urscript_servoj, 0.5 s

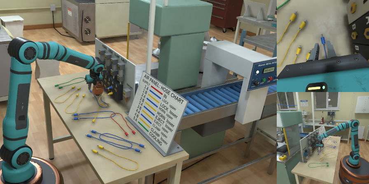R joints -3 7 111 27 56 98, 714 122 46, 12 39 -91, 95 -31 0, 26. Camera -533 -1411 984, 68 59 -44, 68 -73 5
servoj([-0.0569, 0.1197, 1.9295, 0.4723, 0.9853, 1.7019])
rq_move(195)

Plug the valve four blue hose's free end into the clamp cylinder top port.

servoj([-0.0747, 0.1487, 1.9499, 0.4880, 0.9375, 1.6801])
